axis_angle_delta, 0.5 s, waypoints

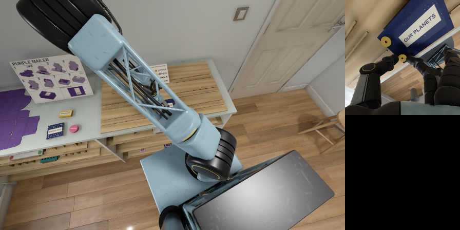R 509 51 95, 1 -1 -100, -85 -52 0, 19, tips 0 -22 175, 30 108 169, 0 20 178, -30 109 169. Camera -1 174 939, 44 -21 -87, -44 -90 0

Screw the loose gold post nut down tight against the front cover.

position: 0.0 0.1 -0.1; rotation: 0.00 0.00 1.00 14.7; gripper: 2.3; thumb: 0.0 -0.2 0.0; index: 0.0 0.0 0.0; middle: 0.0 0.2 0.0; ring: 0.0 0.1 0.0
